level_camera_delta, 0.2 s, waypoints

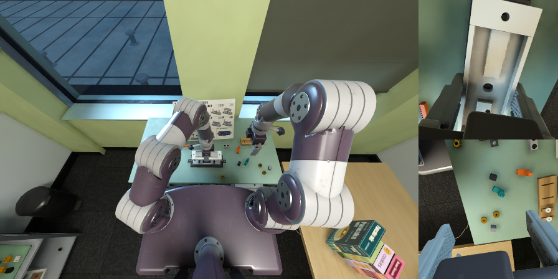R 211 600 351, 0 100 0, 0 0 100, 94. L -18 811 394, -1 100 0, 0 0 -100, 60. Base. Head 0 58. Camera 915, 0 85 53, 100 0 0

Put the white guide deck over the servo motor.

R500500500500500500501 L500507500500500500490 B500500500
